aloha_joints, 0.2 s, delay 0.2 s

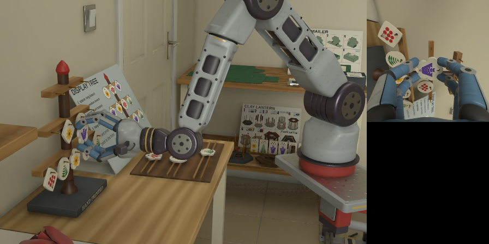R joints -11 42 116 47 -74 -17, 981 -39 219, 84 -55 -1, 2 1 100, 35, tips 19 -25 146, 18 26 146, -18 26 146, -18 -25 146. Torso joints 385. Base. Camera 1152 1109 614, -33 -89 -30, -94 34 2
[-0.201, 0.725, 2.032, 0.820, -1.288, -0.299, 0.28, 0.019, -0.025, 0.146, 0.018, 0.026, 0.146, -0.018, 0.026, 0.146, -0.018, -0.025, 0.146, 0.385, 0.000, 0.000, 0.000]

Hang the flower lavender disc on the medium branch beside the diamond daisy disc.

[-0.197, 0.755, 1.985, 0.816, -1.299, -0.290, 0.16, 0.019, -0.016, 0.144, 0.018, 0.014, 0.143, -0.018, 0.014, 0.143, -0.018, -0.012, 0.143, 0.385, 0.000, 0.000, 0.000]
